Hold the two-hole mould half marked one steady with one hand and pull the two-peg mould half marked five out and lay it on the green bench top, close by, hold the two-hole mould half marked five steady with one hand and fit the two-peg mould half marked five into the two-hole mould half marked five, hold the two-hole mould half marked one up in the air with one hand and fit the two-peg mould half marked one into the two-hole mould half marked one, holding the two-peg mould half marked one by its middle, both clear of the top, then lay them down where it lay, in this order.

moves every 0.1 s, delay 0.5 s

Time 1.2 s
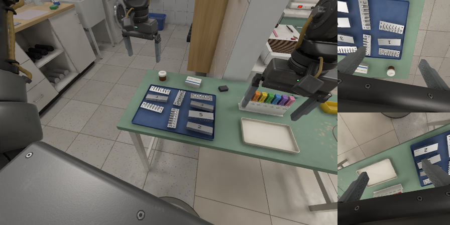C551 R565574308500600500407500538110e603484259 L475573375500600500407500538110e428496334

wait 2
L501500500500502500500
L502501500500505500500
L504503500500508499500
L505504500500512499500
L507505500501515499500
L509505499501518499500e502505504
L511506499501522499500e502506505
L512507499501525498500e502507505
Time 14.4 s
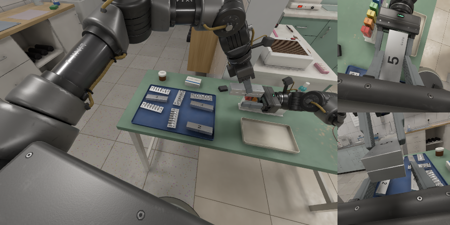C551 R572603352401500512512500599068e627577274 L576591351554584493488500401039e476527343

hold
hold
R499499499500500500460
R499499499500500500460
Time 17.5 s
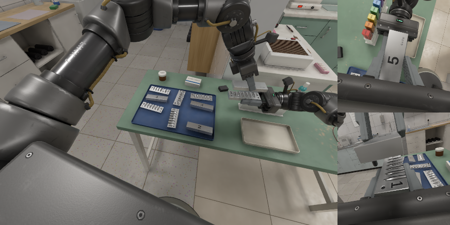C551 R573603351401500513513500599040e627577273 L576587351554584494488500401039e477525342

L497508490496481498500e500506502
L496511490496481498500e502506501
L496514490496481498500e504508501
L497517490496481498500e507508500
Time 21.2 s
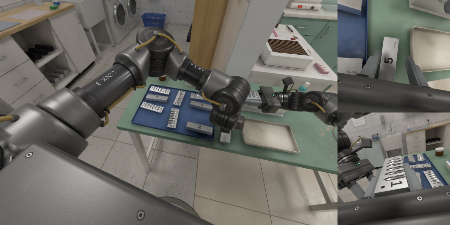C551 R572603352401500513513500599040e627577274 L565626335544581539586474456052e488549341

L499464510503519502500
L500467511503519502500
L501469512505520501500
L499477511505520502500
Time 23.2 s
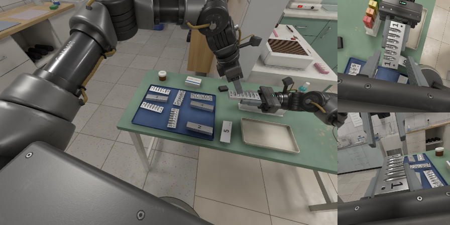C551 R572603352401500513513500599040e627577274 L567591352554584493487499401052e467527346

L499521500
L499518501
L499515500
L499510499
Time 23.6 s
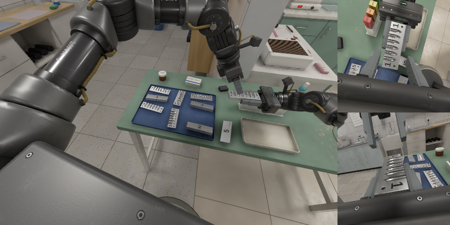C551 R573603352401500513513500599040e627577274 L567591352554584493488500401052e468527346

L500506499
hold
L500501500
hold
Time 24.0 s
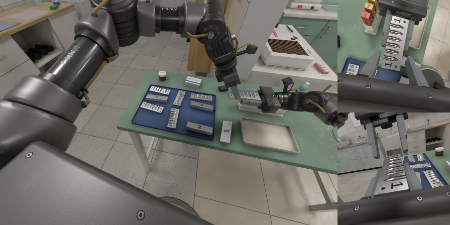C551 R572603352401500513513500599040e627577274 L567598352554584493488500401052e468531347

L500500500500500500460
L500500500500500500460
L500500500500500500460
L499500499500500500460
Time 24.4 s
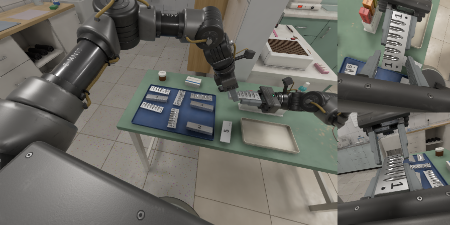C551 R572603352401500513513500599040e627577274 L567601352554584493488500401052e468533348

L499499499500500500490
L499499499500500500490
R500499500500500500528 L500499500500501500490
hold
hold
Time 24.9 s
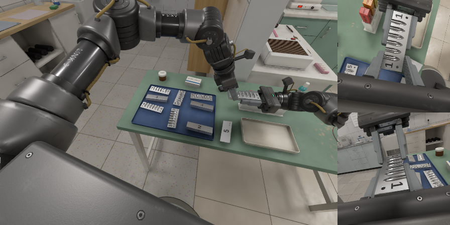C551 R572603352401500513513500599040e627577274 L567601352554584493488500401040e468534348

R500500499
hold
hold
L500496499
L500489499
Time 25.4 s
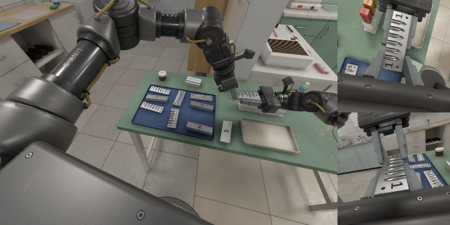C551 R572603352401500513513500599041e627577274 L567601352554584493488500401040e468534348

L500482499
L499476500
L499479500
L499488500
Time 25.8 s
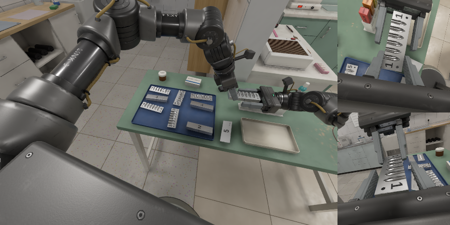C551 R573603352401500513513500599068e627577274 L567601352554584493487500401040e468533348

hold
hold
L493491501
L483482502e482486501
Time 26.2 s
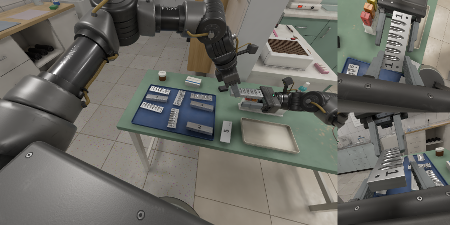C551 R573603352401500512512500599068e627577274 L567595352554584493487500401040e468530347

L470476503e469482502
L459478503
L451486505500501500500
L447496508
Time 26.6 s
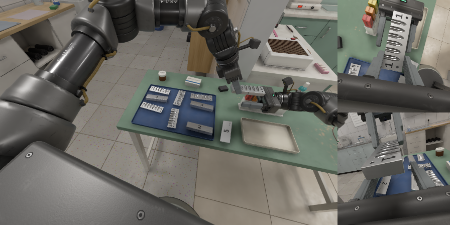C551 R572603351401500512512500599068e627577274 L567592352554584493487500401040e468528346

L448510511
L451522513500501500500
L458535511
L467543508
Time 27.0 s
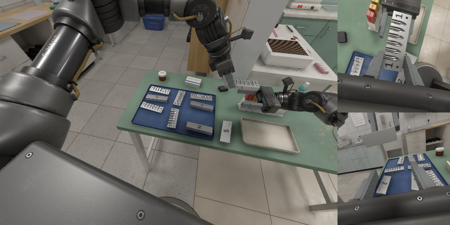C551 R572603352401500512512500599068e627577274 L559586353554584493487500401040e457522347

L481550502
L493553496e496531506
L503555490500501500500e506530506
L509553489
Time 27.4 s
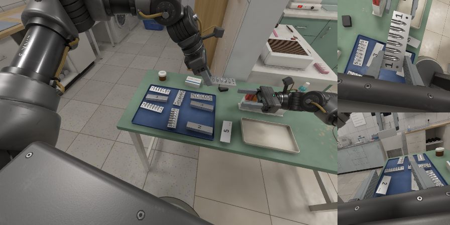C551 R573603352401500513513500599068e627577274 L536587357554584493486500401040e437525350

L508552491
L505549495
L502542498
L500533499
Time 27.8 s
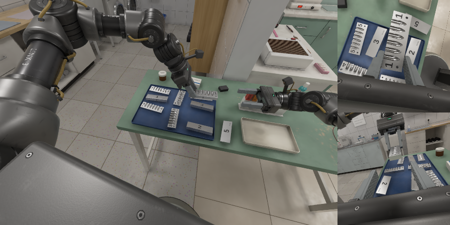C551 R573603351401500513513500599068e627577273 L527607358554584492486500401040e430537352

L499522499
L500515499
L500508500
L500504500500500500512
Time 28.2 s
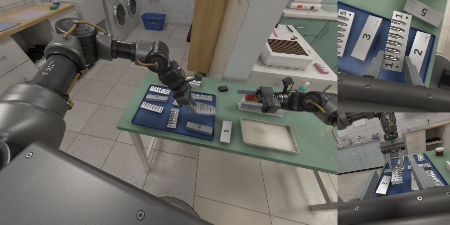C551 R572603352401500513513500599068e627577274 L530628355554584492485500401040e434550354

hold
hold
hold
hold
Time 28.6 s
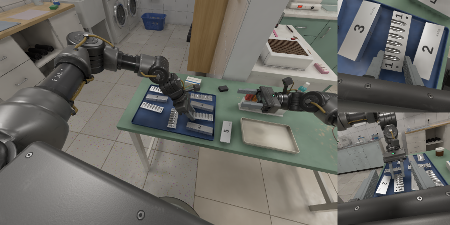C551 R573603352401500513513500599068e627577274 L530639355554584492485500401040e435557354

L500500500
hold
hold
L500493500
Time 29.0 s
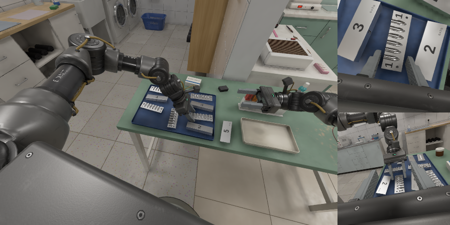C551 R573603352401500513513500599068e627577274 L530640355554584492485500401052e435558354

L500486501
L500477504
L501473510
L504471523
L507474536500501500500
L509481545e518485500
L510489550e525491500
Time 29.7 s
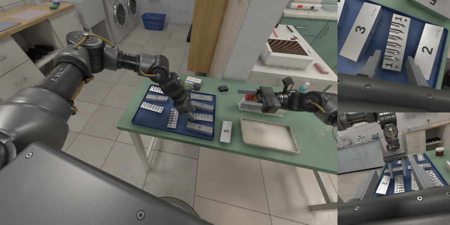C551 R573603352401500512512500599068e627577274 L530637355554584492485500401052e435557354

L509499548e529499499
L508506543500500500500e530505499
L506509536
L505508528
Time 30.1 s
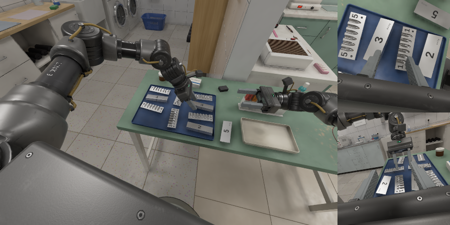C551 R573603352401500513513500599068e627577274 L532626366554584491484500401052e436550354

L503505516
hold
hold
hold
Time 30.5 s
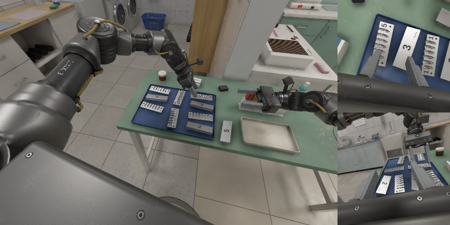C551 R572602352401500513513500599068e627577274 L536625384554584491483500401052e447548354

hold
L500511500500501500500
L500520500
L500526499
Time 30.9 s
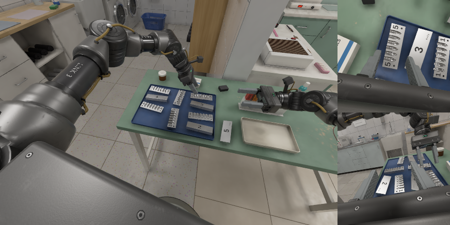C551 R573602352401500513513500599068e627577273 L537627390554584491483500401052e454550353

L500523500
L500519500
L500513500
L500507500
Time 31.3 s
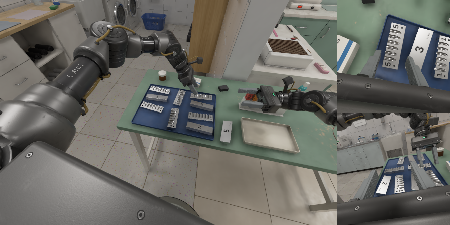C551 R573602352401500513513500599068e627577274 L537630390554584491483500401052e454551353

L500504500
hold
hold
L500499500500500500460
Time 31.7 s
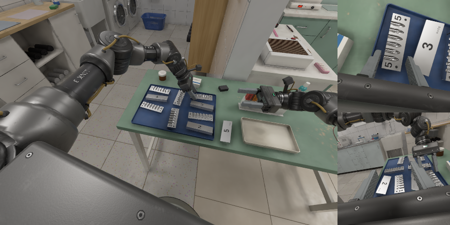C551 R573602352401500513513500599068e627577274 L537638390554584490483500402052e456557353

L500499500500500500460
L500500500500500500460
L500500500500500500460
L500500500500500500490
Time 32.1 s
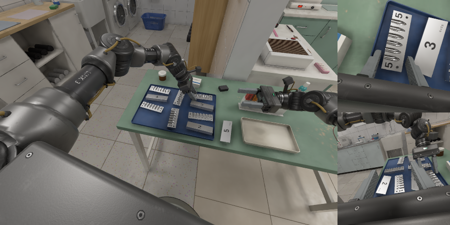C551 R573602352401500513513500599068e627577274 L537640390554584490483500402052e457558353

L500500500500500500490
L500499500500500500490
L500495500
L500489500
L500481500
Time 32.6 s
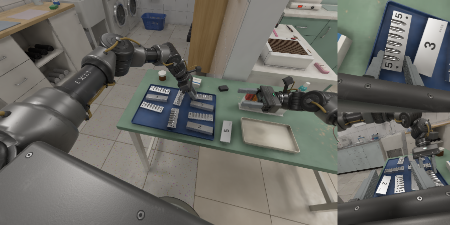C551 R573602352401500513513500599068e627577274 L537640390554584490483500402040e457558353

L500476499
L500475499
L500478500
L500487500
L500494500
hold
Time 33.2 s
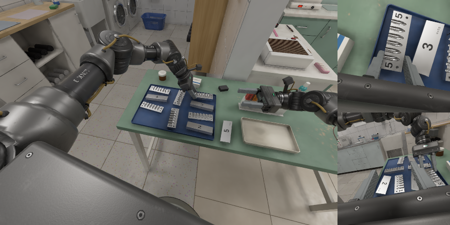C551 R573602351401500512512500599068e627577273 L537636390554584491483500402040e456556353

hold
L500487499
L500474498
L503460495
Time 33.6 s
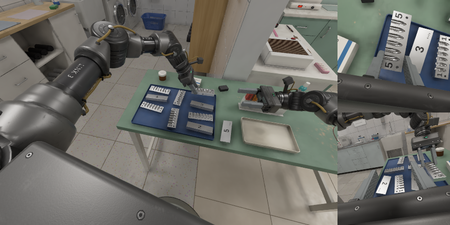C551 R573602352401500512512500599068e627577274 L537628390554584491483500401040e455550353

L507454488
L512449481
L515450476500499500500
L518452472
L521454469500499499500
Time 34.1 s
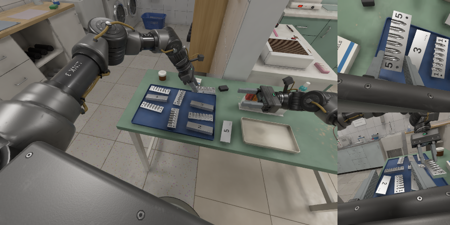C551 R573602351401500512512500599068e627577273 L537623390554584491483500401040e454547353

L523459464499499499500
L525466461
L529480457500498500500
L531495455500498500500
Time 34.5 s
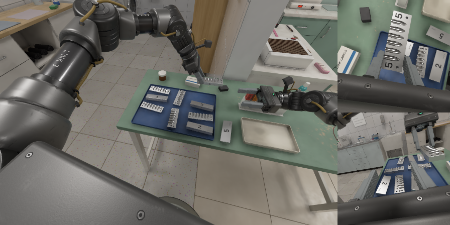C551 R573602351401500512512500599068e627577274 L541604383554584491483500401040e452535352

L532511460
L530521471
L524526484500499499500
L516525493500499499500
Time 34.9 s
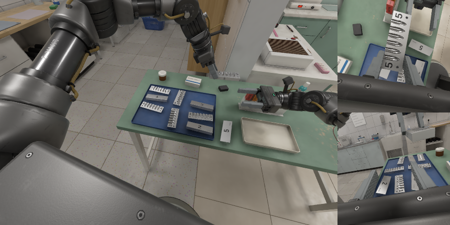C551 R573602352401500512512500599068e627577274 L550588369554584492485500401040e454526349

L508520498
L502514500
L500508500
L499504500
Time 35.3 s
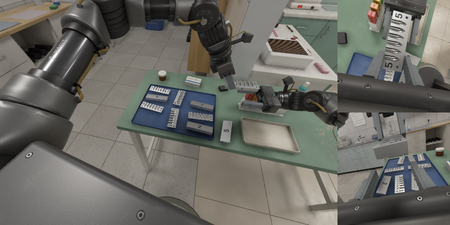C551 R572602352401500512512500599068e627577274 L562590354554584493487500401040e463527348

hold
hold
R500500500500500500460
R500500500500500500460
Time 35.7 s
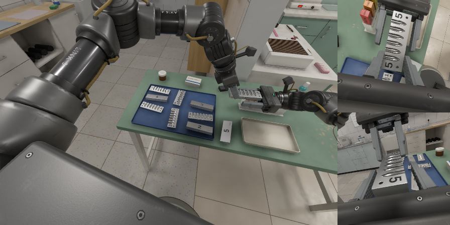C551 R572602352401500513513500599068e627577273 L567599352554584493488500401040e468533348

R500499500500500500460
R500499500500500500460 L500499500
R499499500500500500460
R499500499500500500490
R499500499500500500490
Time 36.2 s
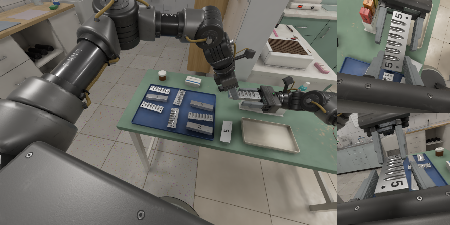C551 R573602352401500513513500599068e627577274 L567600352554584493488500401040e468534348

R500500500500500500490
hold
hold
hold
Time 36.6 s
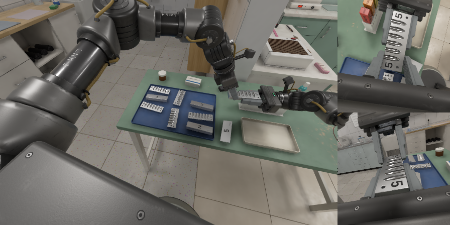C551 R573602352401500513513500599040e627577274 L567600352554584493488500401040e468534348

hold
hold
hold
L500499500500500500512
hold
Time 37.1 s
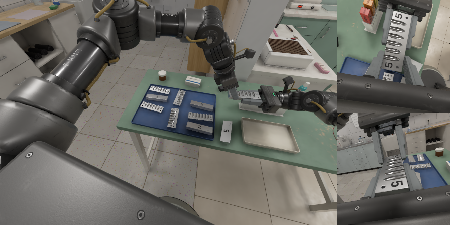C551 R573602352401500512512500599040e627577274 L567600352554584493488500401040e468534348

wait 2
L499499499
L499494499
L499486500
L495476501
L491470501500499500500
R499499499 L488472498499494499500
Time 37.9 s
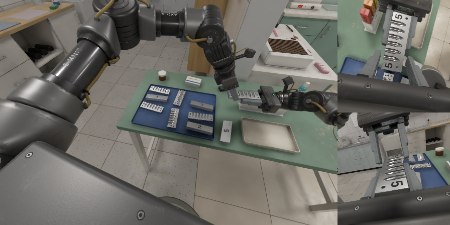C551 R573603352401500513513500599040e627577274 L567600352554584493488500401052e468533348

L489480494498488499500
L493491491496484498500
L498498490496482498500
L500505490496482498500
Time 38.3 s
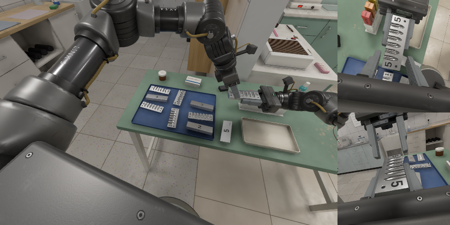C551 R573603352401500513513500599040e627577274 L566595352554584493488500401052e467530347

L500506490497482498500
L500509489496481498500
L500510489496481498500e506503500
L500513489496481498500e509503499
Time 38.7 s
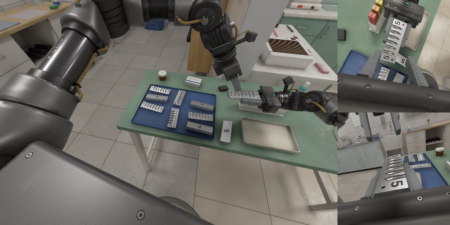C551 R573602352401500513513500599040e628577274 L563587351556583499502497400052e462526348

L500516490497482498500e510504499
L500519489497482498500
L499520489496481498500
L499523489496481498500
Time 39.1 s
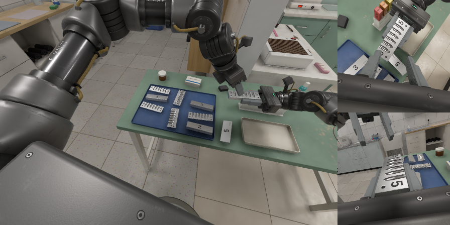C551 R573602351401500513513500599040e627577273 L562589347558581509527492404052e462528348

L499524490497482498500
L499526489497482498500
L499526489496481498500
L499528489496481498500
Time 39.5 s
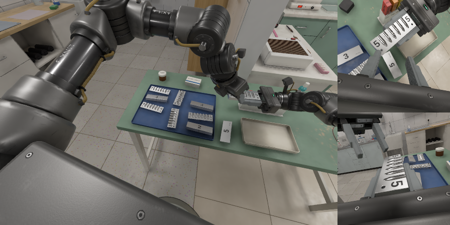C551 R573603352401500513513500599040e627577274 L562596343556580520551486415052e466531348

L499529489496481498500
L499529490497482498500e527511488
L498531491497484499500e527505486
L499530493498489499500e521507489
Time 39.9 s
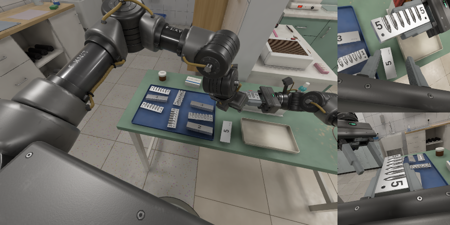C551 R573603352401500513513500599040e627577274 L562604339553580529568481429052e474535346

L499526496499494499500e513511494
L499517499e504511499
L499507500
hold
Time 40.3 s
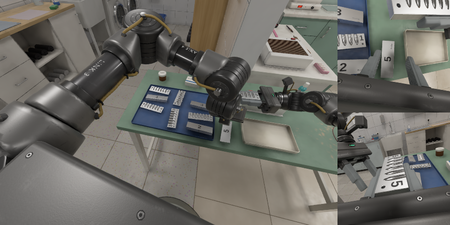C551 R573603351401500513513500599040e627577274 L562617334545580538585474454052e485541342

hold
hold
hold
L503508503500499500500
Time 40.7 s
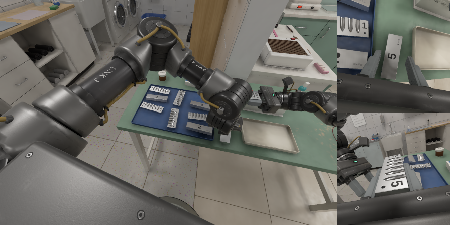C551 R573603352401500513513500599040e627577274 L561627332542581542589473463052e490545339

L507517505
L509524504500498500500
L509523503
L506518501
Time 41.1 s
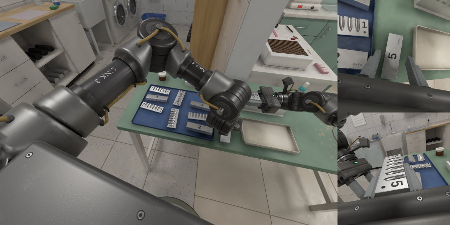C551 R573603352401500513513500599040e627577274 L561628332542581542589473463052e490545340

L503513499
L501507498
L501503499
L501501500
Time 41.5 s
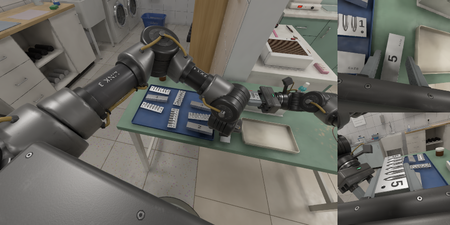C551 R573603352401500513513500599040e627577274 L563632334542581542589473464052e492550339

hold
hold
L499499500500500500460
L500499500500500500460
